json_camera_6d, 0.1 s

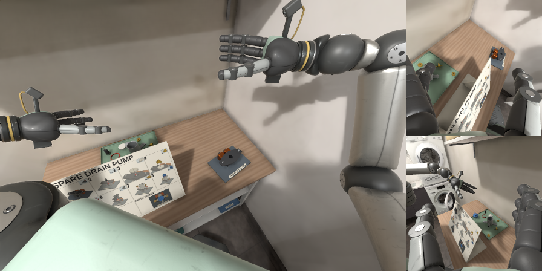R 52 -174 332, -99 -2 11, 9 -74 66, 126, tips 0 -75 145, 23 74 147, 0 74 147, -23 74 147. L -342 -36 456, 60 -13 79, 79 26 -56, 126, tips 0 74 145, 23 -100 132, 0 -72 147, -23 -100 132. Base. Camera 740, 0 -65 -76
{"right": {"position": [0.052, -0.174, 0.332], "rotation": [-0.068, -0.671, -0.738, 0.092, -0.741, 0.665], "gripper": 0.126, "thumb": [0.000, -0.075, 0.145], "index": [0.023, 0.074, 0.147], "middle": [0.000, 0.074, 0.147], "ring": [-0.023, 0.074, 0.147]}, "left": {"position": [-0.342, -0.036, 0.456], "rotation": [0.135, -0.957, -0.255, 0.787, 0.260, -0.560], "gripper": 0.126, "thumb": [0.000, 0.074, 0.145], "index": [0.023, -0.100, 0.132], "middle": [0.000, -0.072, 0.147], "ring": [-0.023, -0.100, 0.132]}, "base": [0.000, 0.000, 0.000]}

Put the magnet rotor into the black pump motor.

{"right": {"position": [0.052, -0.174, 0.332], "rotation": [-0.067, -0.670, -0.739, 0.092, -0.742, 0.664], "gripper": 0.126, "thumb": [0.000, -0.075, 0.145], "index": [0.023, 0.074, 0.147], "middle": [0.000, 0.074, 0.147], "ring": [-0.023, 0.074, 0.147]}, "left": {"position": [-0.349, -0.032, 0.466], "rotation": [0.109, -0.965, -0.239, 0.829, 0.221, -0.514], "gripper": 0.109, "thumb": [0.000, 0.063, 0.145], "index": [0.023, -0.102, 0.129], "middle": [0.000, -0.061, 0.147], "ring": [-0.023, -0.102, 0.129]}, "base": [0.000, 0.000, 0.000]}
